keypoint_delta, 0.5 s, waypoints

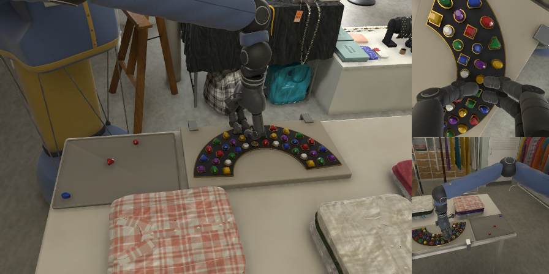R 140 698 812, 0 100 0, -51 0 86, 7, tips 0 -15 158, 15 15 160, -15 14 160. Base. Camera 725, 2 66 75, 100 -3 0

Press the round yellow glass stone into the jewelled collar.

R500504500497501506503501495t500507500i500493500m500494500 B500500500
